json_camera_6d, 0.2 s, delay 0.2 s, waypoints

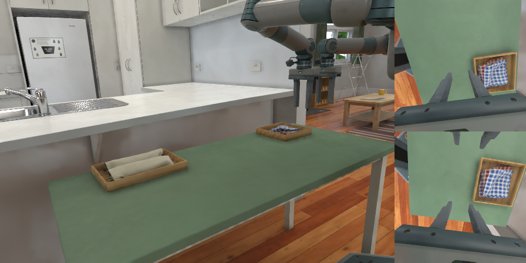R 630 -153 1338, 5 97 25, -53 -18 83, 50. L 488 -123 1251, 5 97 25, -54 -18 82, 50. Base. Camera 413, -5 -97 -25
{"right": {"position": [0.630, -0.153, 1.338], "rotation": [-0.844, 0.170, -0.508, -0.534, -0.185, 0.825], "gripper": 0.050}, "left": {"position": [0.488, -0.123, 1.251], "rotation": [-0.840, 0.175, -0.513, -0.539, -0.181, 0.822], "gripper": 0.050}, "base": [0.000, 0.000, 0.000]}

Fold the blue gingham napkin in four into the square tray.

{"done": true}
